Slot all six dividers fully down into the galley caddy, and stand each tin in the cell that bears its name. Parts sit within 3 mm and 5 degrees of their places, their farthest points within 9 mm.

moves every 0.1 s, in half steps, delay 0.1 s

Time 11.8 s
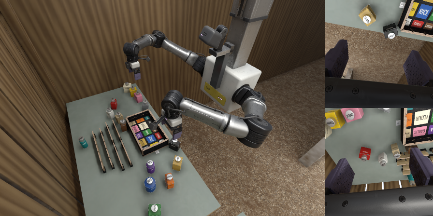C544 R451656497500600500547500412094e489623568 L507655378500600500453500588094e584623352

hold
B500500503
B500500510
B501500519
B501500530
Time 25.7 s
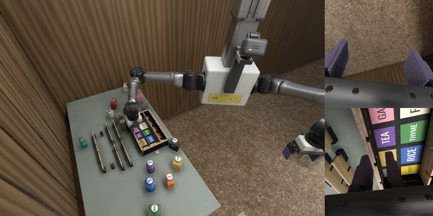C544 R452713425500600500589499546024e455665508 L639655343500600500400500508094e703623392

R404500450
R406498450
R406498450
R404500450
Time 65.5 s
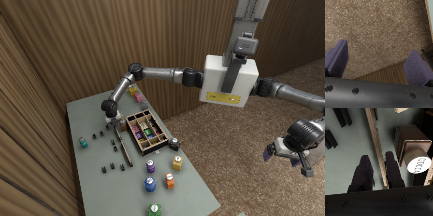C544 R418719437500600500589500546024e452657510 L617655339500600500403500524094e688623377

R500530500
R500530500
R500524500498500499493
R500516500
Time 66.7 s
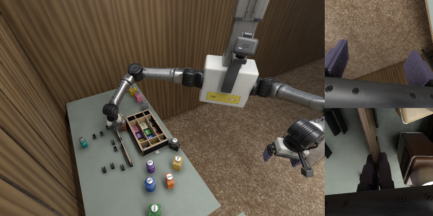C544 R418726438500600500589500546005e452658509 L617655339500600500403500524094e688623377

R500408500500504500500e506504516
R502418501500514500500e505504512
R508436500500526500500
R522454502498534499500
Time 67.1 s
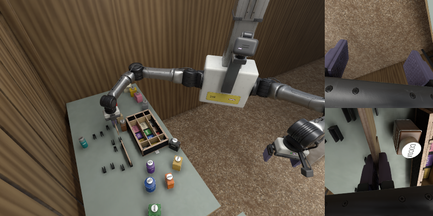C544 R418708438499600499591501542005e453658512 L617655339500600500403500524094e687623378

R534464503498536499500
R545474503499538498500
R551482503501538498500
R553490504500538500500
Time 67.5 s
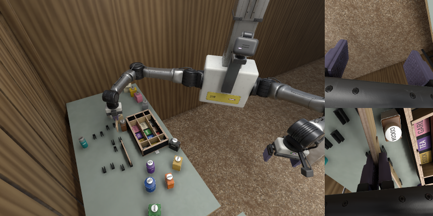C544 R425700438499600498598501518005e454659515 L617655339500600500403500524094e687623378

R553494504498538499500
R554496506498538499500
R554494506498538499500
R553494504498538499500
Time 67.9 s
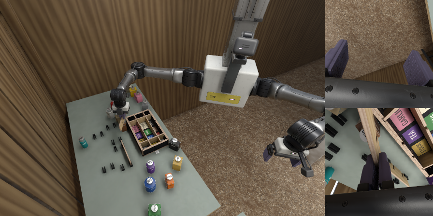C544 R434698439499600498600501493005e455660519 L617655339500600500403500524094e687623378

R553494504499538498500e505510512
R552496506499538498500e505512512
R554496506498538499500
R555496504500538500500
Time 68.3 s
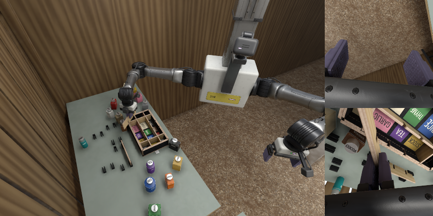C544 R446697440499600497594500466005e456661522 L617655339500600500403500524094e687623378

R553494504500538500500
R553496504500538500500
R552500506498538499500
R550508505498538499500
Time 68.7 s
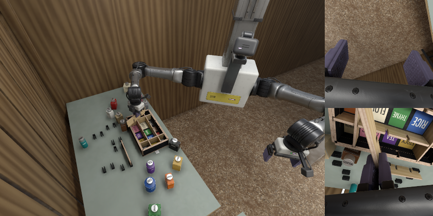C544 R458696441497600497579501439005e457661523 L617655339500600500403500524094e687623378

R546518506498538499500
R532534502500538500500e500504500
R516546500500536500500e500506500
R504548499500526500500e500504500
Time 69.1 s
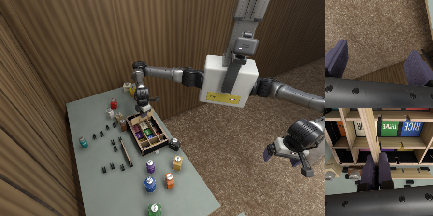C544 R468700442496600497559500419005e457661524 L617655339500600500403500524094e687623378

R500544500500514500500
R499526502
R499510502
hold
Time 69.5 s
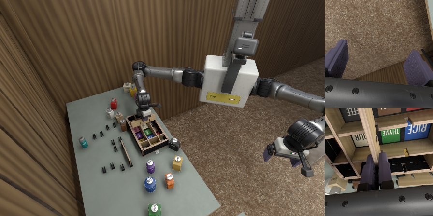C544 R468708442496600498548500413005e457662524 L617655339500600500403500524094e687623378

hold
R499508498498500501500
R499516498
R504516501
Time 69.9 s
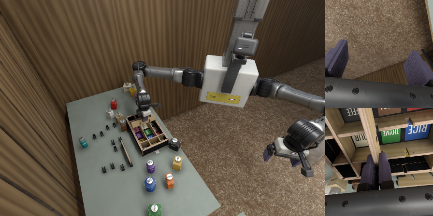C544 R468709442496600498549500413005e457662524 L617655339500600500403500524094e687623378

R507512504
R505512503
R500516500
R498522499
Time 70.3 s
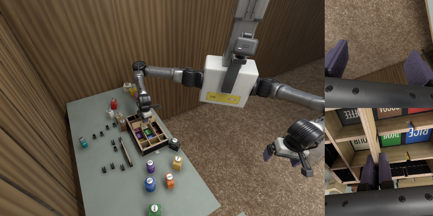C544 R469712442495600497549499413005e457662524 L617655339500600500403500524094e687623378

R497526497500502500500
R495526497500504500500
R496524499500506500500
R500518500500508500500
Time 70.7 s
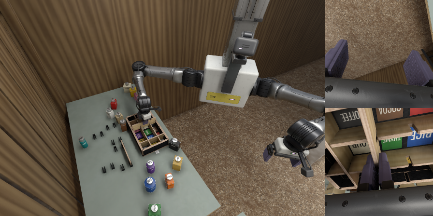C544 R468716442496600497548499412005e457661523 L617655339500600500403500524094e687623378

R504512501502506499500
R504510501503500497500
R504512501502494494500
R502514501501496496500
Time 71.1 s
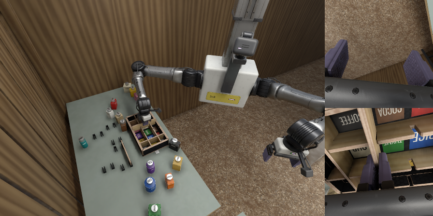C544 R468719442497600499545500411005e456661522 L616655339500600500403500524094e687623377

R500520500503500497500
R498526499501502498500
R498530499
R498526499
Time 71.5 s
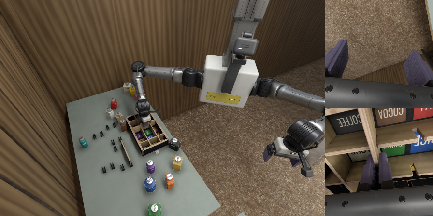C544 R468722442499600500546500411005e456661521 L617655339500600500403500524094e687623378

R498520499
hold
R500512500
hold
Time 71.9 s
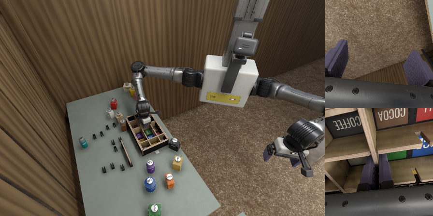C544 R468725442500600499546499411005e456660521 L617655339500600500403500524094e687623378

hold
R500508500500500500515
R500506500
R498504499
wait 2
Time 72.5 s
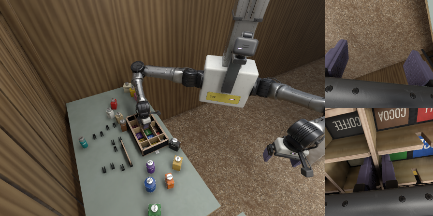C544 R468726442500600499546500411013e456660521 L617655339500600500403500524094e687623378

R500500500
hold
hold
R501476498e503508505
R499454496500496500500
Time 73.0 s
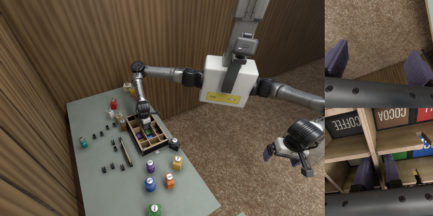C544 R468725442500600499546500411020e456660521 L617655339500600500403500524094e687623378

R491450485500484500500
R484460473502470501500
R480470459500462500500
R479480455500460500504
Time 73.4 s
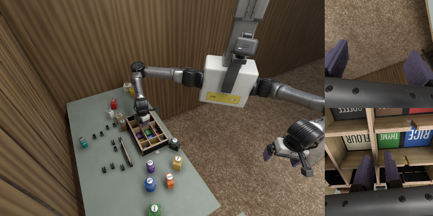C544 R467717439500600500556500417020e455661519 L617655339500600500403500524094e687623378

R477488455500460500500
R477492453500460500500
R475494452500460500500
R475496452500460500500
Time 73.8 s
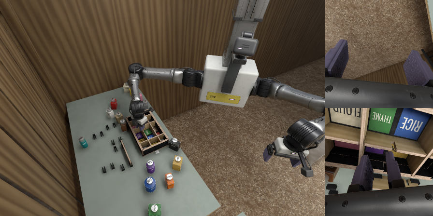C544 R461713428500600499580499440024e453658510 L617655339500600500403500524094e687623378

R475498452500460500500
R478498451500462500500
R475498452499462502500
R475498452499460502500
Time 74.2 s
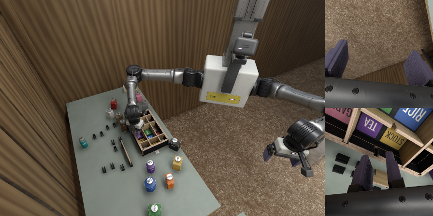C544 R457713419501600500592499461024e451656500 L617655339500600500403500524094e687623378

R477500453500460500500
R477500453500462500500e499484450 Le502500501
R475500452500462500500
R475500452499460502500
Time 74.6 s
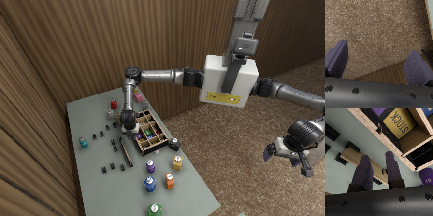C544 R451712408500600500600500493024e450653490 L617655339500600500403500524094e687623378

R475504452499460502500
R477504453500460500500
R477508453500460500500
R479514455500462500500
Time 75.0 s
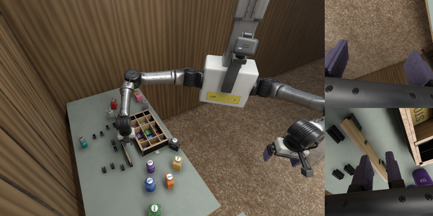C544 R446713398500600500598500522024e450651479 L617655339500600500403500524094e687623377

R483524464500464500500
R486530476500468500500
R493520488499480502500
hold
